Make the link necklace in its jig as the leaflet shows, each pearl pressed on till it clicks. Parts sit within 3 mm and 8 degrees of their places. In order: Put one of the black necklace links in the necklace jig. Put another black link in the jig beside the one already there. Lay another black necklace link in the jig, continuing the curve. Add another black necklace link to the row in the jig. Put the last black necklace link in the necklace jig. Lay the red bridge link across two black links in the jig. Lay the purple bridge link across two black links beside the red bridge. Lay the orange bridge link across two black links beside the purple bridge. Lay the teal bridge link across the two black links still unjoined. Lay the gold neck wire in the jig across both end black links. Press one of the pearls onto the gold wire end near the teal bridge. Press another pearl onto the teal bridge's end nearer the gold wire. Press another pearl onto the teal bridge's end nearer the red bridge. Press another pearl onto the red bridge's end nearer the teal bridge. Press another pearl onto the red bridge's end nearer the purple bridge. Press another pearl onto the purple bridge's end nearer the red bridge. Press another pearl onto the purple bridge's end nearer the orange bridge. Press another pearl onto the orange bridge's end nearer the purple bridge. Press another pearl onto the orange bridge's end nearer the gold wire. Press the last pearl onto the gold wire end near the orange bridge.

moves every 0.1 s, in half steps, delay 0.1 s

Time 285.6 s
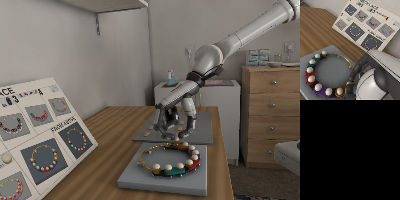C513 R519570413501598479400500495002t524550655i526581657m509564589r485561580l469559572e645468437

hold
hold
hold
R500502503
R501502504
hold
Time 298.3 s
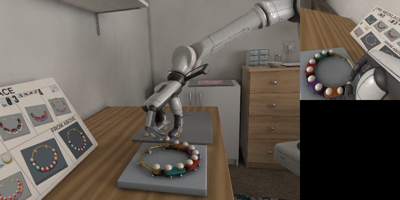C513 R511571415509598481410500457002t524549655i526582657m509564589r486561579l469559572e629472439

hold
hold
R501504499
R501506499499500499500
R501508499
R500508500
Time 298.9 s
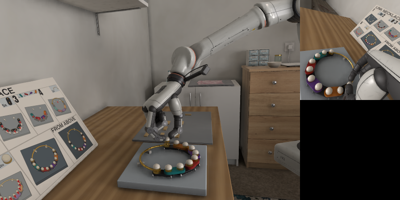C513 R511571415510598481410500457002t524549655i526582657m509564589r486561579l469559572e629472439

R501510499
R503510500
R503512500
R501514501
R501516501
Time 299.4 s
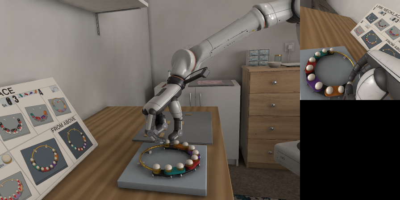C513 R511573415509598481410500457002t524549654i526582657m509564589r486561579l469559572e628473439

R503522500
R503524500
hold
R503514500
R503508500
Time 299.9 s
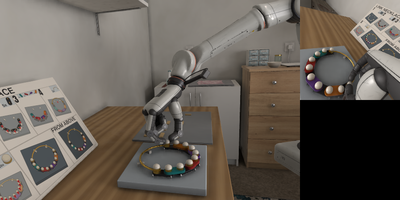C513 R511574415509598481410500457003t524549654i526582656m509564589r486561579l469559572e628473439

R503506500
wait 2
Rt501510496
R501504499t501505499i501495498
R501502499t500499500i500501500
R503500500
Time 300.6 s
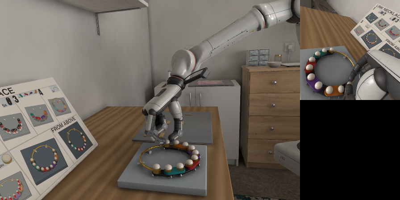C513 R511574415509598481410500457002t524549654i526581657m509564589r486561579l469559572e628473439

R503498500t500498500i500502500
R501490501t500496500i499506500m500499503r500499502l500499502
R501478501t500490501i499511500m500498509r500498506l500499504
R501456507t500493500m500497511r500498505l501498508
R501436513i499505500m500499510r500498508l501499506
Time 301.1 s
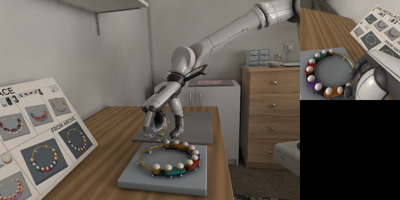C513 R511570415510598481410500457014t524541655i525591657m509562595r486559583l469558575e629472439

R499422523m500500507r500500505l501499503
R499424528r500501505l500500502
R499424528r500500503l500500502
R499428525m500501501r500500503l500500502
R499448517r500499502l501500502
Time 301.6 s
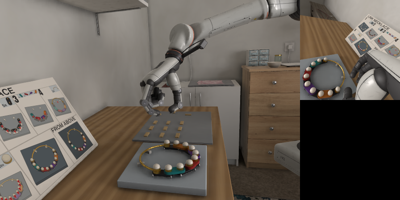C513 R511549421509598481410500457017t524540654i524594657m509561604r486558591l469557581e633471440

R501470510501500501500m500500501r500499502l501500502
R501490504l501499502
hold
R500502500
hold
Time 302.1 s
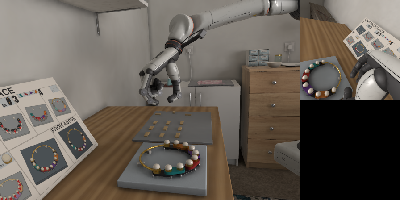C513 R511544423508598481410500457017t524540654i524594657m509562605r486557594l470556584e635471440

hold
hold
hold
hold
hold
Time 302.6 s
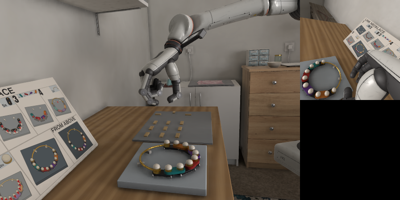C513 R510544423508598481410500457017t524540654i524594657m509562605r486557594l470556584e634471440

hold
hold
hold
hold
hold
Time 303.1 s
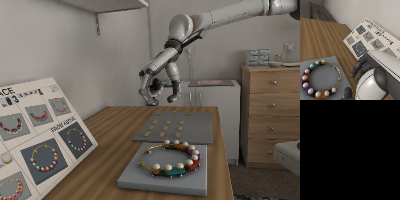C513 R510544423508598481410500457017t524540654i524594657m509562605r486557594l470556584e634471440

done
